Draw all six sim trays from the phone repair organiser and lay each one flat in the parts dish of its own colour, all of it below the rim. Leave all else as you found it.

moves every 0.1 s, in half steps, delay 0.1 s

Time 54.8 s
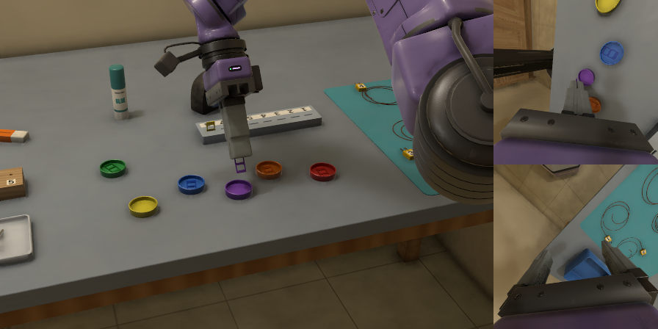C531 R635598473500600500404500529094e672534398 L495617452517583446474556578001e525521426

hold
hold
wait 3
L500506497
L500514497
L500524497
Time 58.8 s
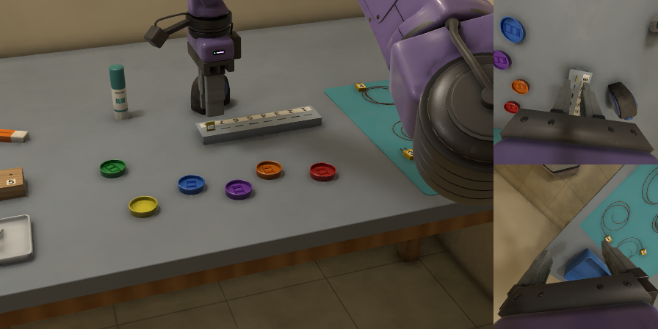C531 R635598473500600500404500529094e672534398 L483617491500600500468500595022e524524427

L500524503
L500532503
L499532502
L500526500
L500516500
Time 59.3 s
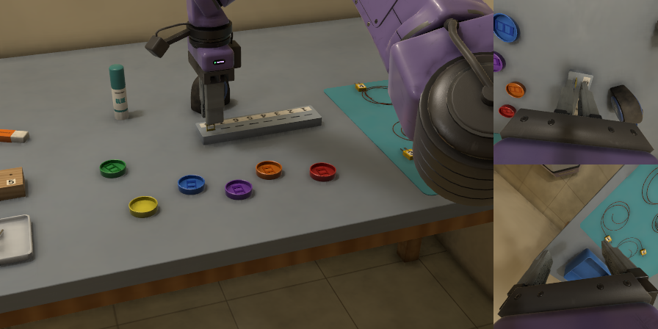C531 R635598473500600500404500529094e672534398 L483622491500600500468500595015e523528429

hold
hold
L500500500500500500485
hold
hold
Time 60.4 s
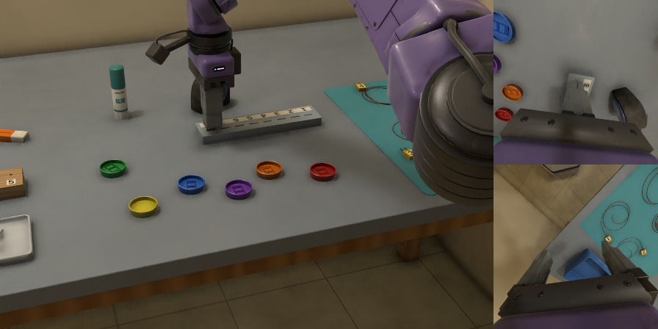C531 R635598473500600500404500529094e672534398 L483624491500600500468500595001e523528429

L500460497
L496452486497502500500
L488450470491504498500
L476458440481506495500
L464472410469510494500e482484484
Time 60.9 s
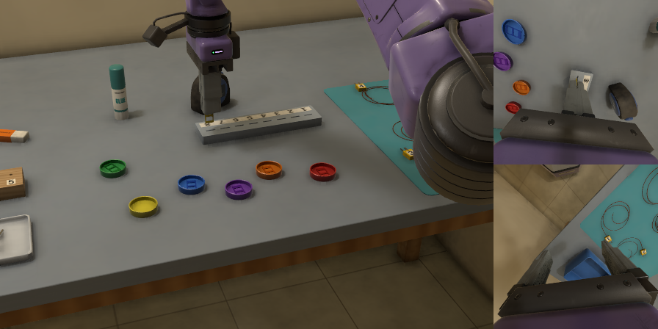C531 R635598473500600500404500529094e672534398 L483616490500600499469501595001e523524426

L454486390462512493500e477494487
L449494381458514492500e475502490
L447498377456514491500e472508493
L448500375455516490500
L447500374455516490500
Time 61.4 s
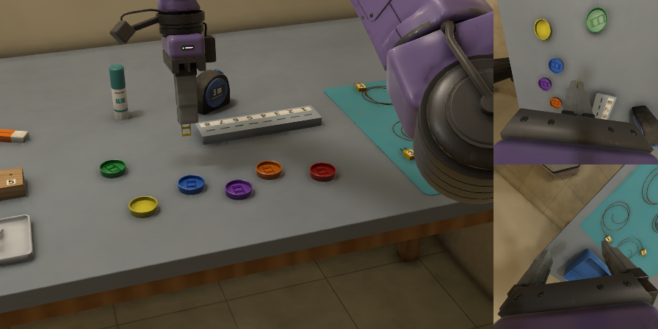C531 R635598473500600500404500529094e672535398 L473612467504596472479528594001e517522423

L448502375456516491500
L451512385459514491500
L458522401465512493500
L470530428475508496500
L482532455484504498500
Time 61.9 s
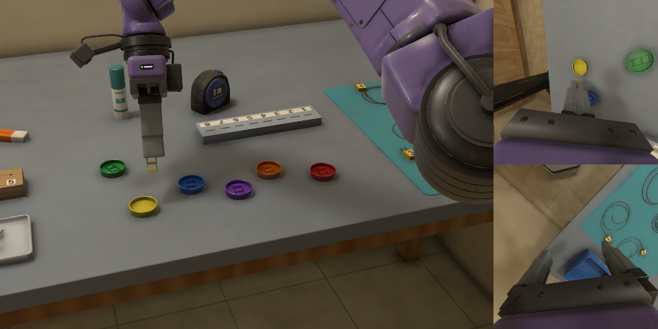C531 R635598472500600500404500529094e672535398 L464614446506586449489552585001e513525423

L492524478493502499500
hold
hold
hold
hold
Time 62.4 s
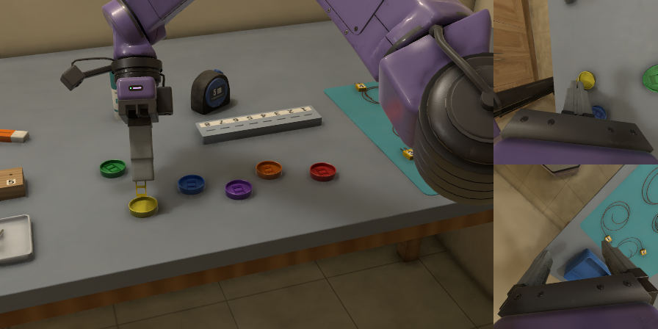C531 R635598473500600500404500529094e672535398 L462618440506582443491557581001e511528424

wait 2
L502506501
L503512500
L503522500
L501528498
L500530500
L500526500500500500512e501518508
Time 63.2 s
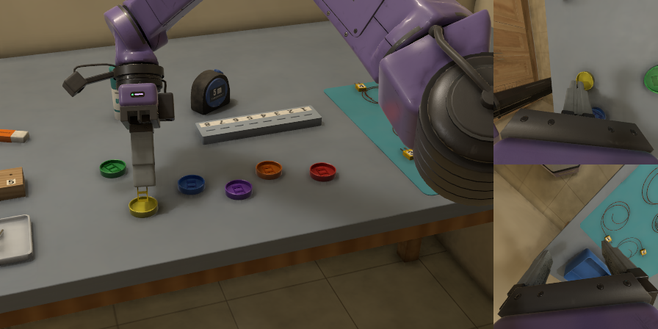C531 R635598473500600500404500529094e672535398 L462621440506582443492557581001e511530424

hold
hold
hold
hold
hold
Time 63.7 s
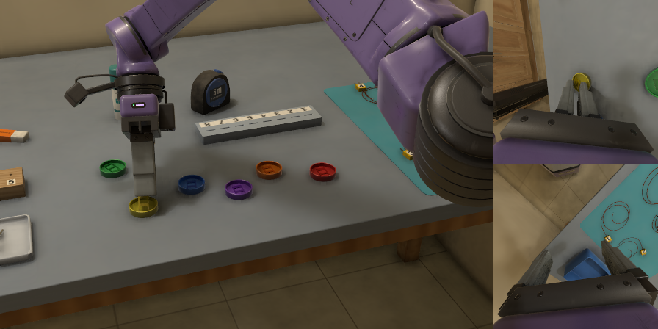C531 R635598473500600500404500529094e672535398 L462624440506582443492558581013e511532425

L499494504
L500486510
L499472517504498501500
L498456522510500500522
L497430526522500502500
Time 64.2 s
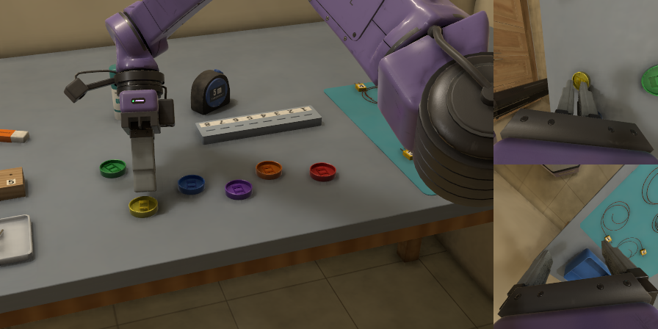C531 R635598473500600500404500529094e672535398 L462622442506582443491557582013e511531425

L497404526532500502534
L498390522538500504500
L498390516538500504530e524404440
L498410509529500502500e521428450
L498436506519500502500
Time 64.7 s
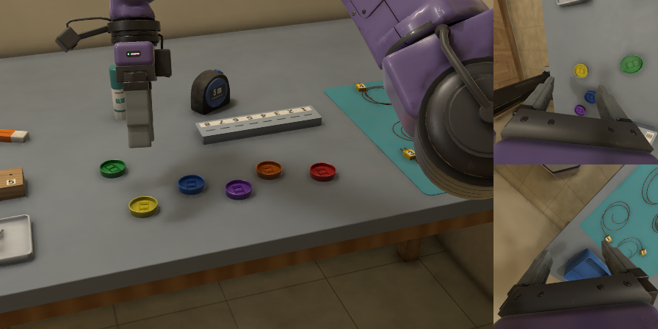C531 R635598472500600500404500529094e672535398 L462603447504593463490537592094e514513415

L499464504
hold
L500494500
hold
hold
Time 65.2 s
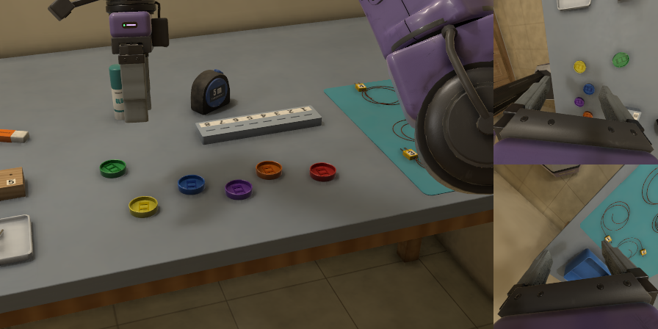C531 R635598473500600500404500529094e672535398 L461597447503595469490531594094e516510412

hold
hold
hold
hold
hold
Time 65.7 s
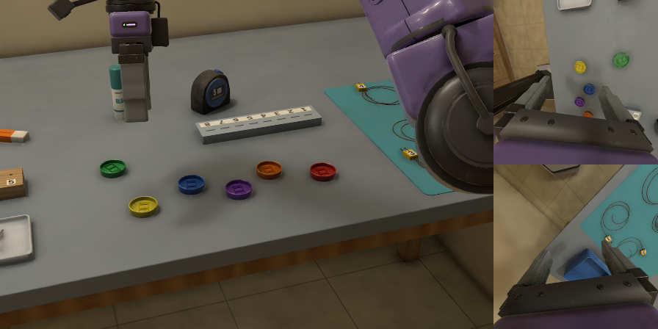C531 R635598473500600500404500529094e672535398 L461597447503595469490532594094e516510412

hold
hold
hold
hold
hold
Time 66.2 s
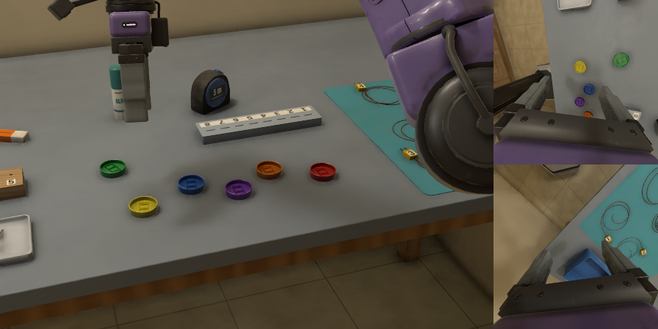C531 R635598473500600500404500529094e672535398 L461597447503595469490532594094e516510412

done
